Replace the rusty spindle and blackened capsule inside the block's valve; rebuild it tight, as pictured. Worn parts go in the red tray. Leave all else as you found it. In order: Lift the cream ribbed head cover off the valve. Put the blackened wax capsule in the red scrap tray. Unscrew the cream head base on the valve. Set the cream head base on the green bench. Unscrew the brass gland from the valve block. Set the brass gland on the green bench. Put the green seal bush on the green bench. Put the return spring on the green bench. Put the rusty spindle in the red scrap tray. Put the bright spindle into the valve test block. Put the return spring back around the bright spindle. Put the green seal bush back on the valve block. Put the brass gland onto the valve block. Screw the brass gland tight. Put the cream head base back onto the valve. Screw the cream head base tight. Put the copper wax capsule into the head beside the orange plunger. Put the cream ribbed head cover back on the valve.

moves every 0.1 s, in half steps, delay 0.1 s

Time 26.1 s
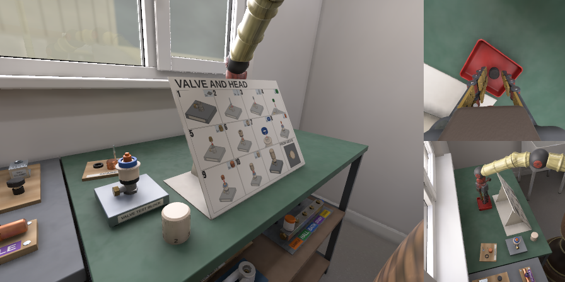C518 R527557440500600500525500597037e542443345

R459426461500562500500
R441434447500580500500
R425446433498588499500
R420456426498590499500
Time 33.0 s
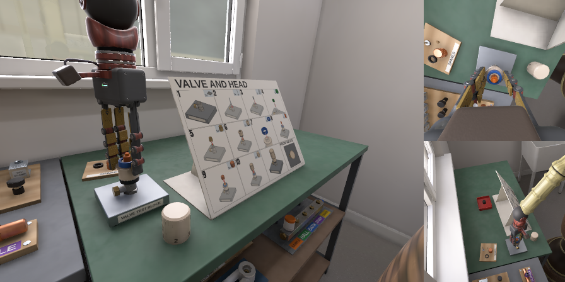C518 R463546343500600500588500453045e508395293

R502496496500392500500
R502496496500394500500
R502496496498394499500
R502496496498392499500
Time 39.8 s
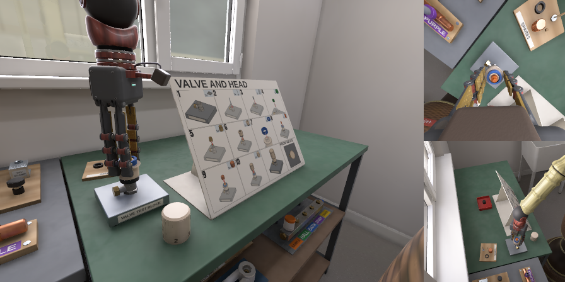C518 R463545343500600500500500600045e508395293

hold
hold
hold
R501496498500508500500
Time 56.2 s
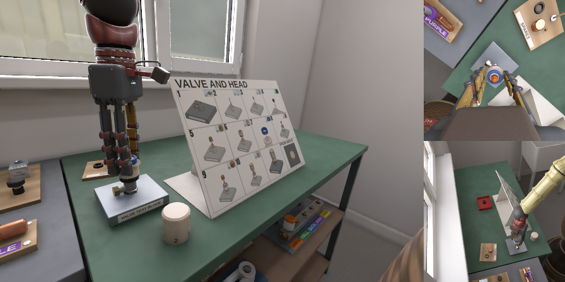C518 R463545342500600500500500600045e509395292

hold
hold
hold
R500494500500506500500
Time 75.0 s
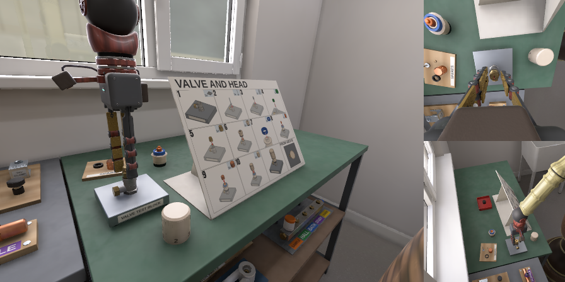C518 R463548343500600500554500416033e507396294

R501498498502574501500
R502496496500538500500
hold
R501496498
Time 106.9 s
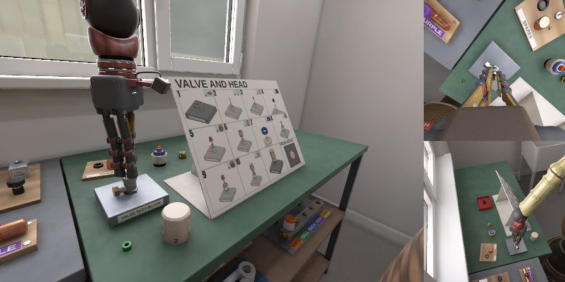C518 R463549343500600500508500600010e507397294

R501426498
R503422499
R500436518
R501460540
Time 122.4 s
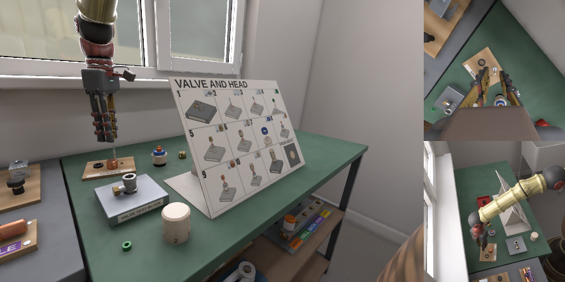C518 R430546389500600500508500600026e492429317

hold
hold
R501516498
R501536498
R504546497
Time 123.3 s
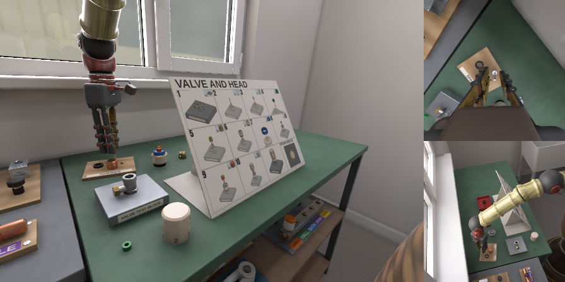C518 R430555389500600500508500600026e490435318

hold
hold
hold
hold
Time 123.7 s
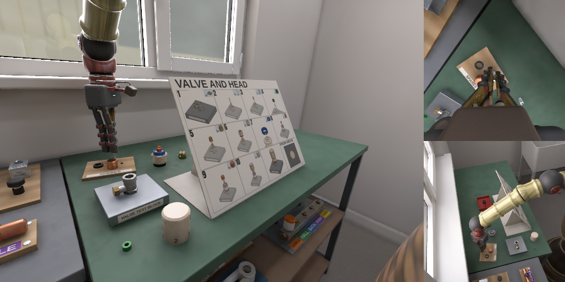C518 R430556389500600500508500600004e490435318

hold
hold
R502464496
R503432495
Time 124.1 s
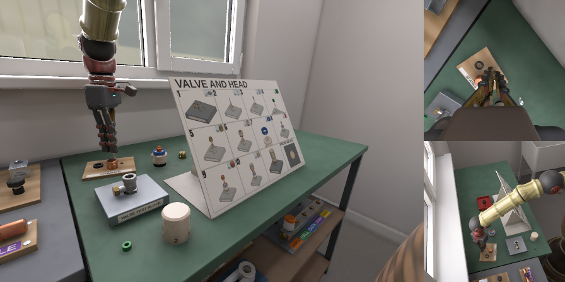C518 R430556389500600500508500600003e490435318

R511418481
R526436459
R543456432
R557468412
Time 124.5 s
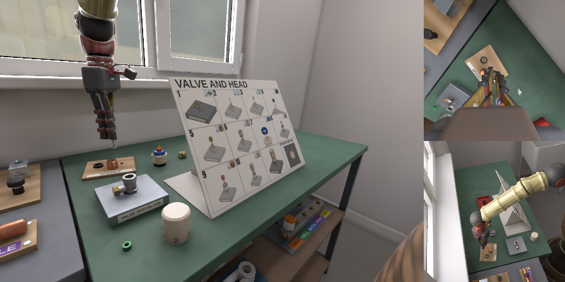C518 R432543386500600500508500600003e493423314

R566482399
R569488398
R567496397
R566498399
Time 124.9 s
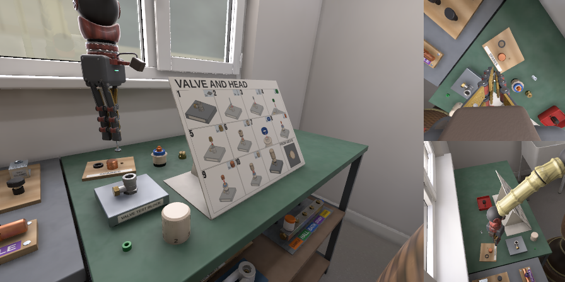C518 R445539367499600501508499600003e501405304

R563498401
R558496410
R543496432
R529498458
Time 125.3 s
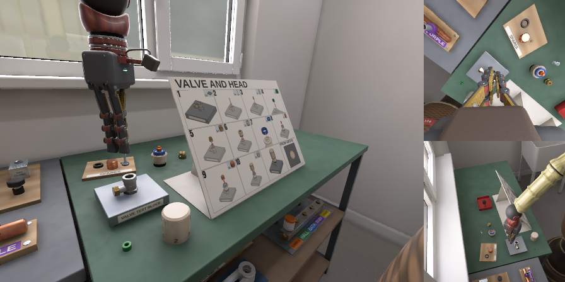C518 R456539350500600501508499600003e508394293

R513498482
hold
hold
R501496498
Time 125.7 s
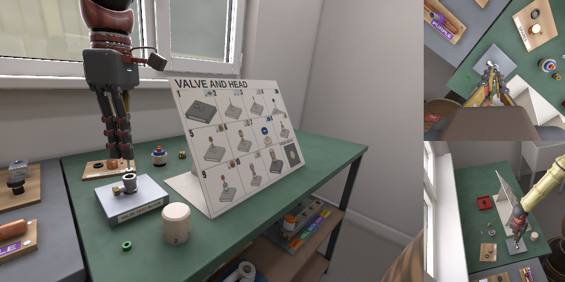C518 R461539343500600500508500600003e510392291

hold
hold
hold
hold
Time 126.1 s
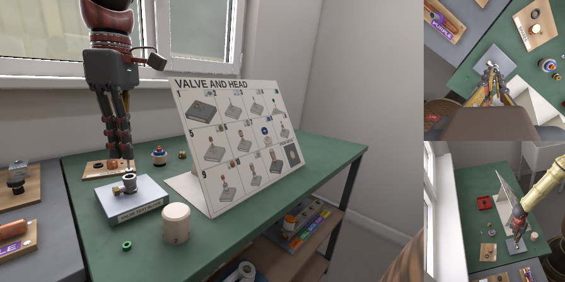C518 R461539343500600500508500600003e510392291

hold
hold
R500498500
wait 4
R502500496
R502504496
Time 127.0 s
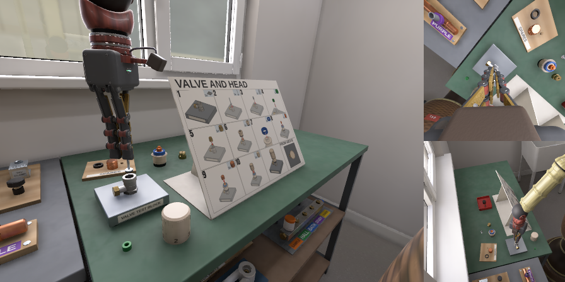C518 R461539343500600500508500600003e509392291

R502508496
R503508499
R503508499
R501508498
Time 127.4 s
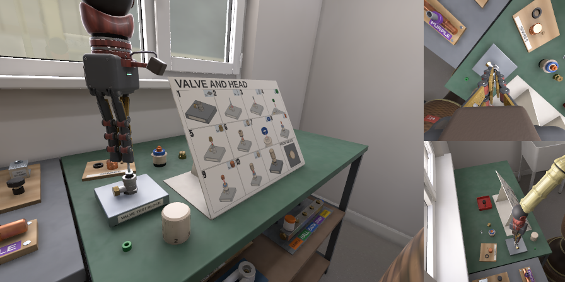C518 R461541343500600500508500600003e509393291

R501508498
R501506498
R501508498
R501508498
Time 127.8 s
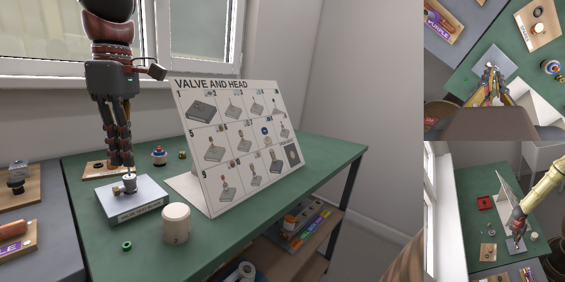C518 R461544343500600500508500600003e508395292

R501508498
R501506498
R501506498
R501506498
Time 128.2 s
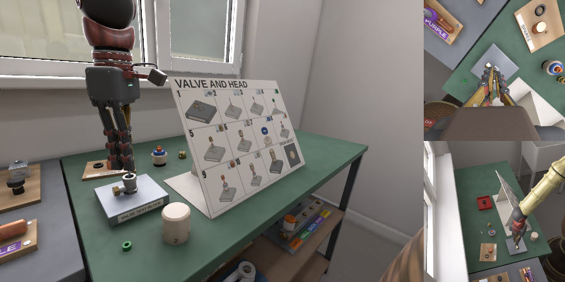C518 R461546343500600500508500600003e507396293

R501504498
Re490498511
hold
hold
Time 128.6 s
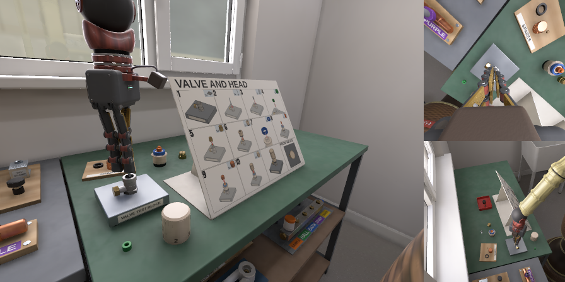C518 R461547343500600500508500600003e507396294

hold
R501496498
hold
hold
hold
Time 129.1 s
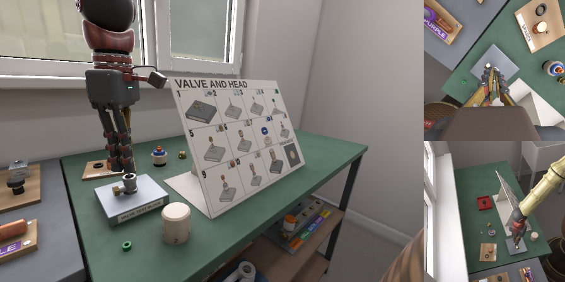C518 R461547343500600500508500600003e507396294

R503496499500500500510
R501496498500500500507
R501498498
hold
hold
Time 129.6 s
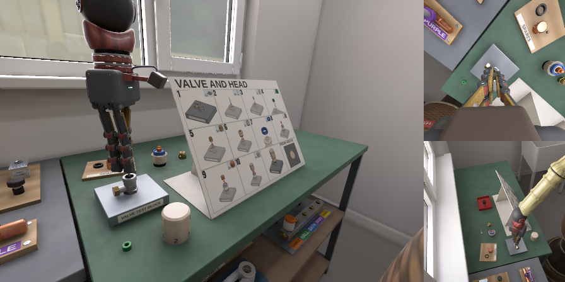C518 R461547343500600500508500600008e507396294

hold
R501494498
R502472496
R504440497500502500517
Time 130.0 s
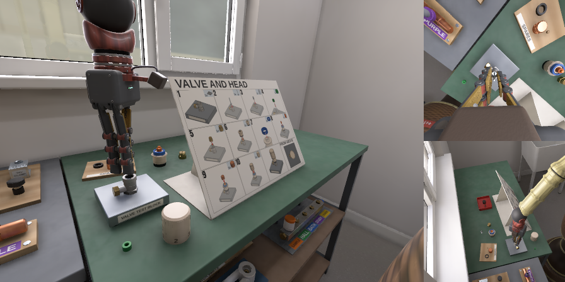C518 R461547343500600500508500600013e507396294

R503422508
R502426523
R501448554
R501470587
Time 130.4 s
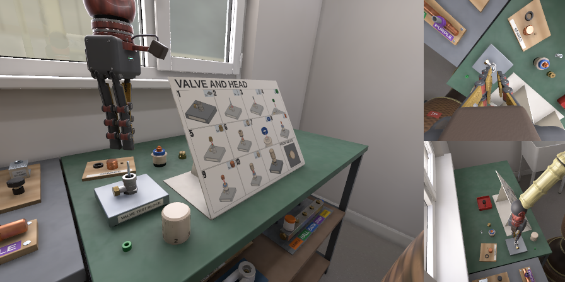C518 R461533346500600500508500600014e511390290

R502492607
R502500616
R504504617
R502508616
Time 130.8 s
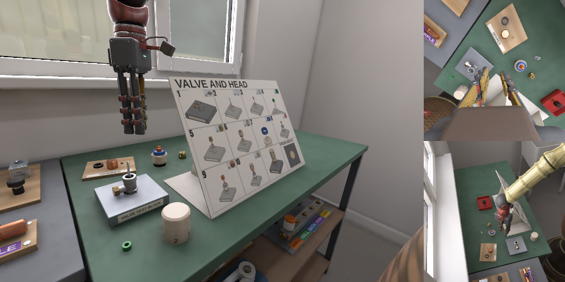C518 R461532368500600499508501600030e511395300

R503516614
R502524612
R503534606
R502544598
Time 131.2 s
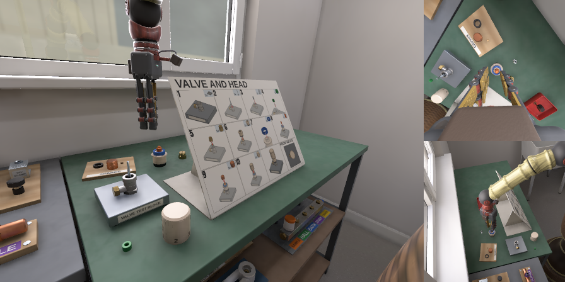C518 R461536392501600498508502600030e509409315

R501560580
R499570562
R501568536
R501554516
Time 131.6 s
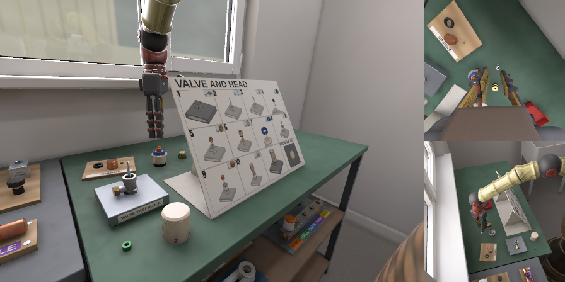C518 R461549408501600498508502600030e508427327

R501530503
R499510497
hold
hold
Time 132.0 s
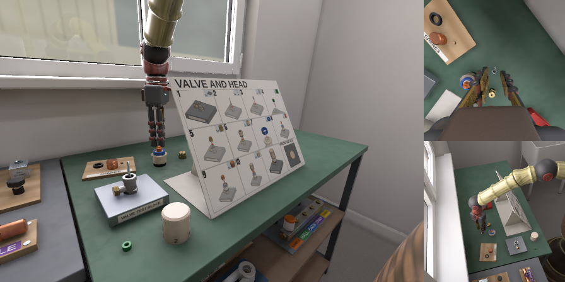C518 R462555409500600499508501600030e507434329

hold
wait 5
R502494496
hold
hold
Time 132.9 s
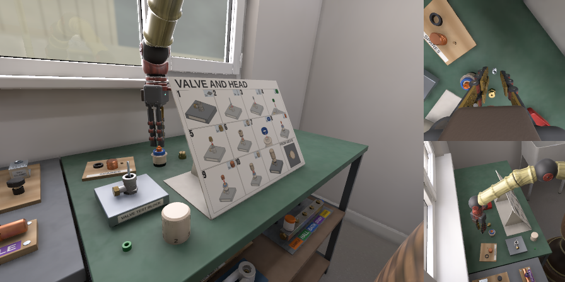C518 R461555409500600500508500600030e507433329

hold
R500510496
R499522497
R501526498
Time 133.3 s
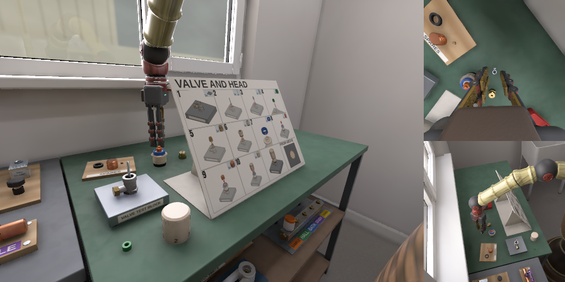C518 R461555409500600500508500600030e507434329

R500518500502498501470
R502510496
R503506495
R502500496
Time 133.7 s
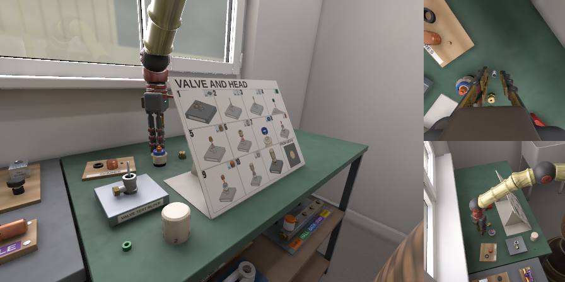C518 R461561409500600500508500600028e506437330

hold
hold
hold
hold
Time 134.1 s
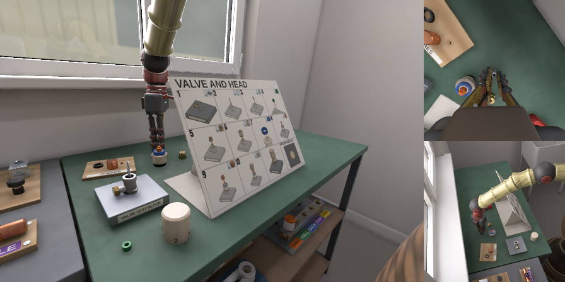C518 R461561409500600500508500600011e506437330

hold
R502486496
R502472496
R502440492
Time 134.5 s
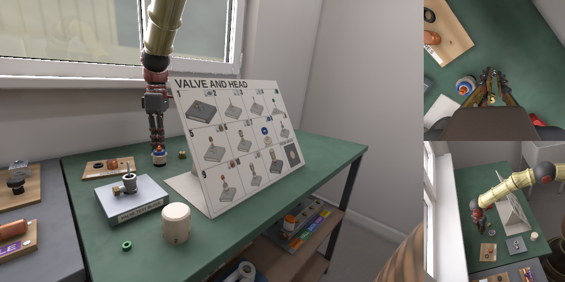C518 R461560409500600500508500600010e506437330

R502416481
R500402462
R502412441
R501428419
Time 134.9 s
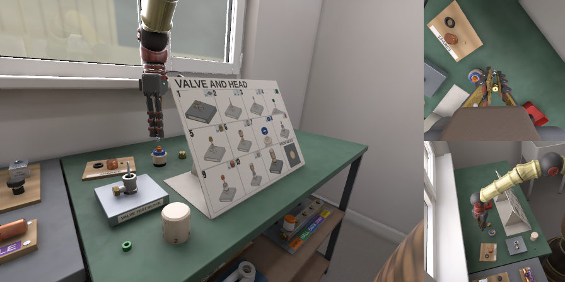C518 R461545404500600501508499600010e508425325

R502442403
R502462390
R503476386
R503488382
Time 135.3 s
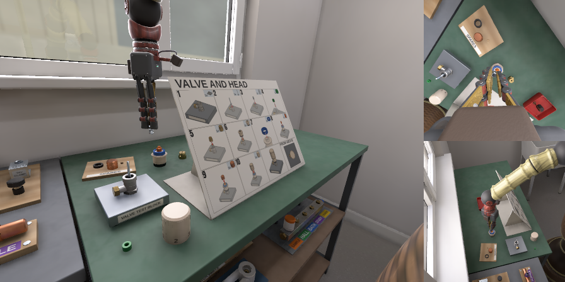C518 R462535385500600501508499600010e510407313

R502492384
R503496382
R502498384
R502496390
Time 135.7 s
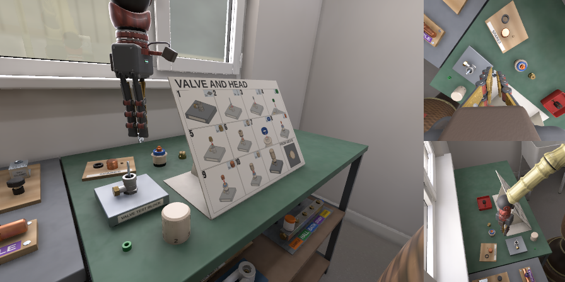C518 R462534365500600501508499600010e511396300

R503496402
R503496428
R502498454
R501498479
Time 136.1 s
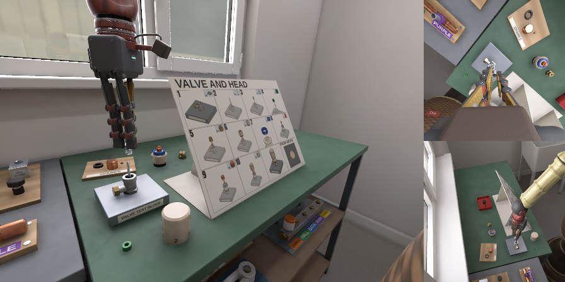C518 R463534344500600501508499600010e512389290

hold
hold
hold
R501496498
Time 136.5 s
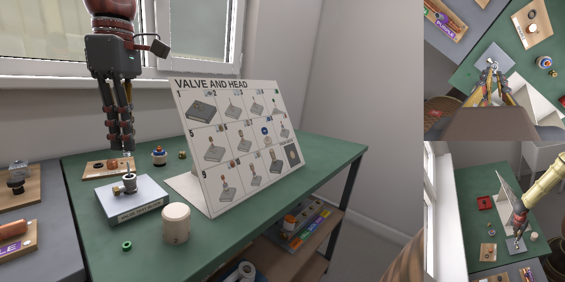C518 R463534343500600500508500600010e512389289

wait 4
R501498498
hold
hold
hold
R503498499
R503504499
R501508498
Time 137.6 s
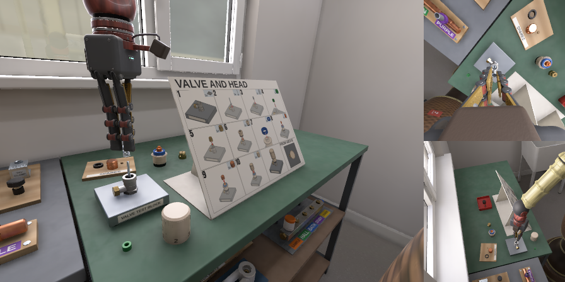C518 R463534343500600500508500600010e512389289

R501508498
R501506498
R501508498
R501508498
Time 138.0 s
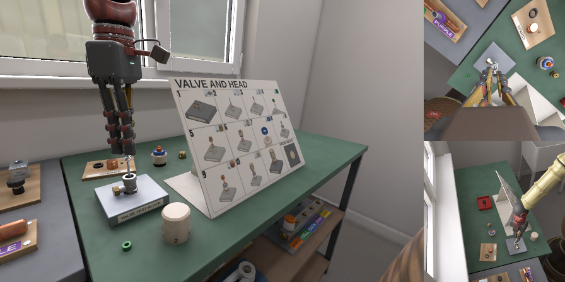C518 R463537343500600500508500600010e511390290

R501508498
R501506498
R501508498
R501508498
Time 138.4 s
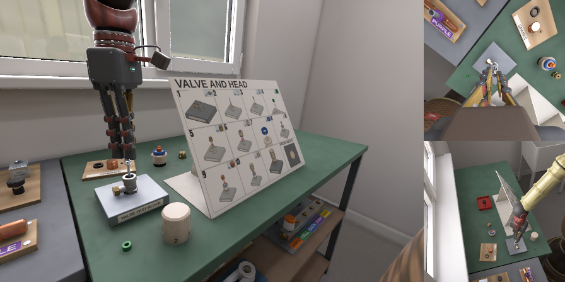C518 R463539343500600500508500600010e510391291

R501508498
R501506498
R501508498
R501508498
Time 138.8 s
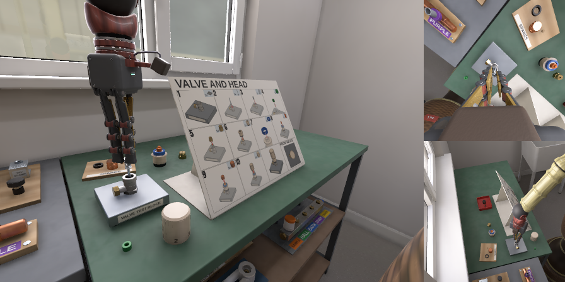C518 R463541343500600500508500600010e510393292

R501508498
R501506498
R502508496
R502508496
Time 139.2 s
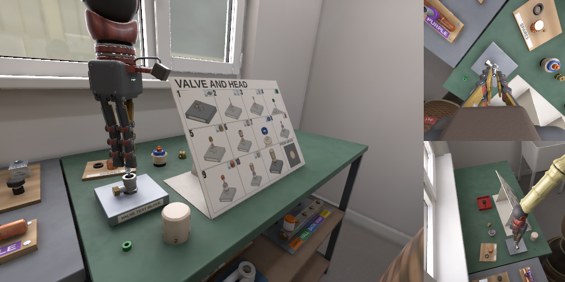C518 R463543343500600500508500600010e509394292

R501508498
R501508498
R503508499
R504508497
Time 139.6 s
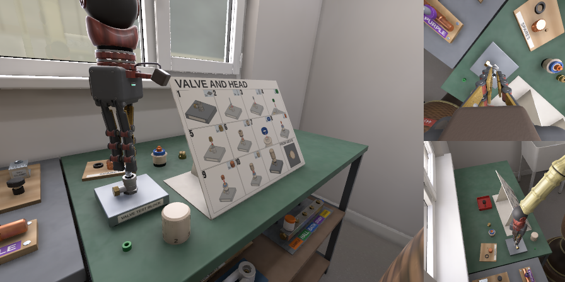C518 R462546343500600500508500600010e508395293

R501508498
R501508498
R501508498
R501504498
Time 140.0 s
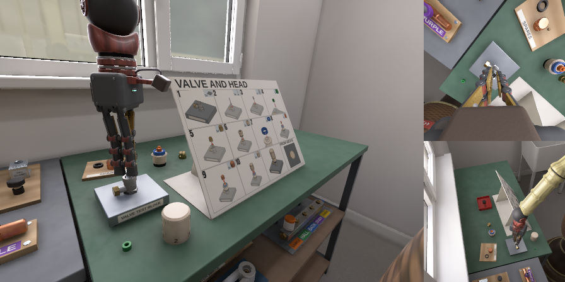C518 R463548343500600500508500600010e507397294

hold
R501496498
hold
hold
hold
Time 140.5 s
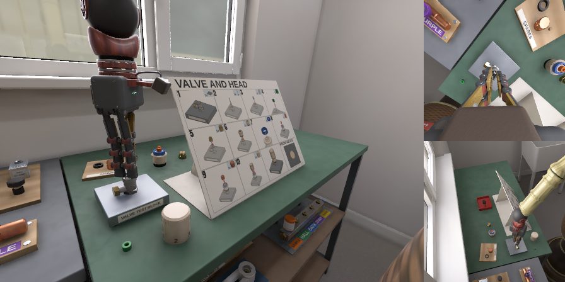C518 R463549343500600500508500600010e507397294

R502496496
hold
R502496496500502500510
R501496498500502500509
hold
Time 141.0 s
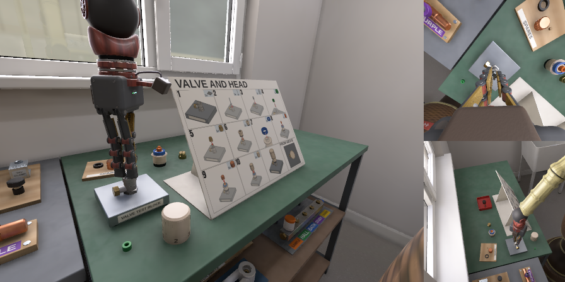C518 R463549343500600500508500600010e507397294

hold
hold
hold
R501492498
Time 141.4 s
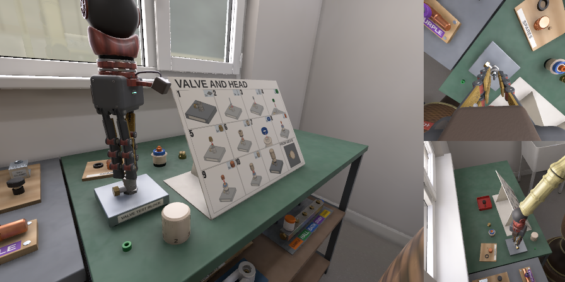C518 R463549343500600500508500600019e507397294

R501476498
R501460498
R501444498
R505444489500500500511
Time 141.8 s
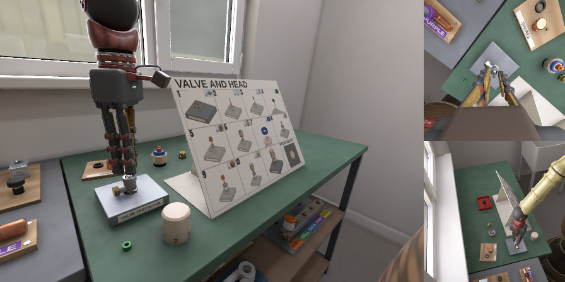C518 R463545343500600500508500600019e508395293

R509458471
R520478445
R529494416
R533508398
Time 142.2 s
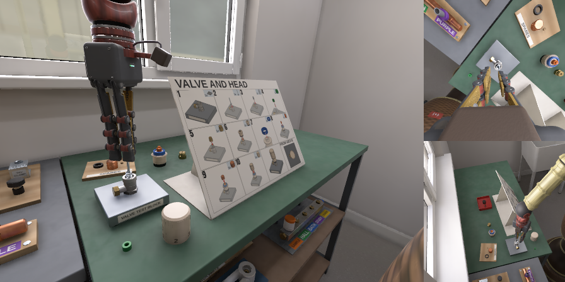C518 R464538339500600500508500600019e512388287

R534530396
R530552410
R522576435
R515586459
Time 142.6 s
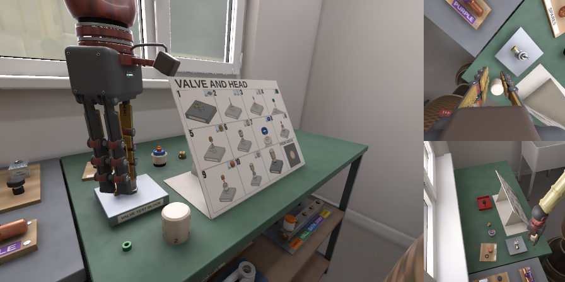C518 R471543318500600501509499600030e513386279

R510574478
R504548491
R502520496
hold
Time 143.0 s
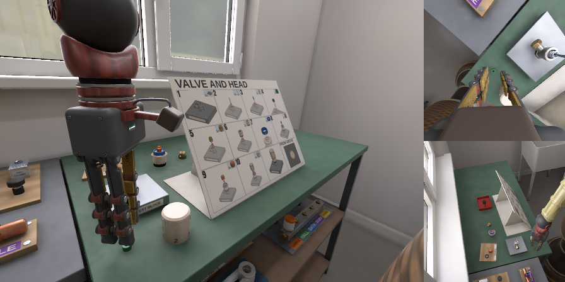C518 R473558313500600500508500600030e507394283

hold
R502496501
hold
hold
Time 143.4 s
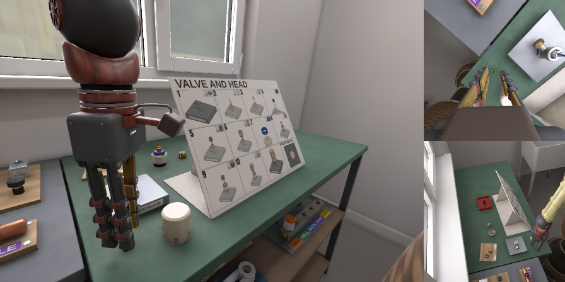C518 R473559312500600500508500600030e507394283

hold
R501508498
R501520498
R502524496
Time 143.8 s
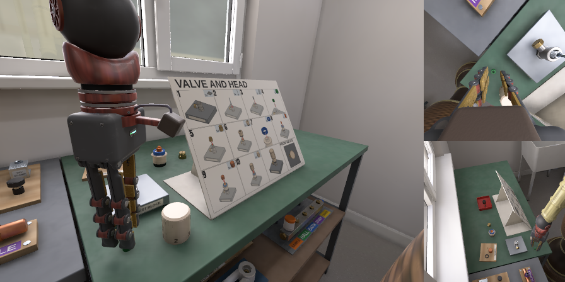C518 R473559313500600500508500600030e506395284

R501518498500500500470
R501510498
R503506499
hold
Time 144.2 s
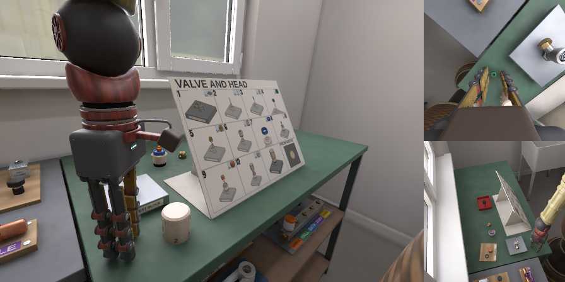C518 R473564312500600500508500600030e504398286

hold
R500496500
hold
hold
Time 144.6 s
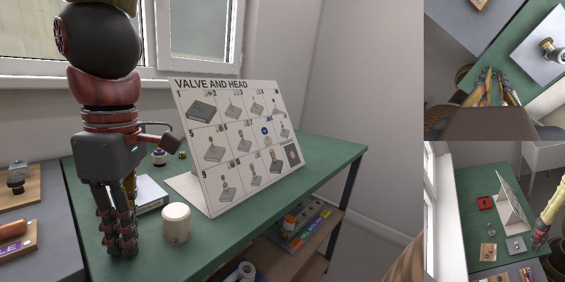C518 R473565312500600500508500600014e504399286

hold
hold
R503488499
R502472501
